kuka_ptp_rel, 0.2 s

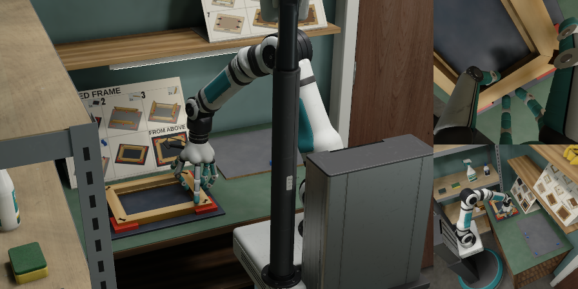R joints -21 19 112 8 47 105, 510 198 37, -1 10 -100, 1 -100 -10, 41, tips 0 -29 146, 112 -37 129, 15 23 146, -16 23 146, -105 -34 136. Torso joints 600. Base. Camera -1056 694 976, 84 -31 -44, -35 -94 -2

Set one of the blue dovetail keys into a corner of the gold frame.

PTP_REL {A1 0.92, A2 -1.91, A3 -0.78, A4 -0.82, A5 3.12, A6 0.36}
GRIP(42.4)
SET_index({index_x 1.3, index_y -0.1, index_z -0.3})
SET_middle({middle_x 1.7, middle_y 0.6, middle_z 0.0})
SET_little({little_x -4.4, little_y -1.3, little_z -2.7})
